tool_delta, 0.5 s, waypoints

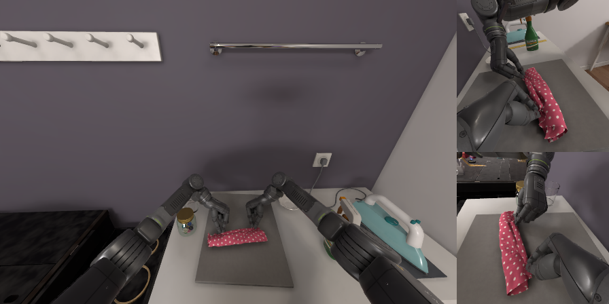R 105 566 441, -9 87 -48, -87 16 46, 0, tips 15 38 125, 17 50 125, 7 45 62, -10 43 56, -22 42 51. L -28 564 415, 7 89 -46, -99 0 -15, 0, tips 14 -40 125, 17 -53 126, 7 -45 63, -10 -43 56, -22 -42 51. Base. Camera 821, 0 45 89, 100 0 0

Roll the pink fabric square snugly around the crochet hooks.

R495502506498504497500t502516494i503484493m500500500r500500500l500500500 L495500506500504500500t502482493i503517493m500501501r500500500l501501501 B500500500
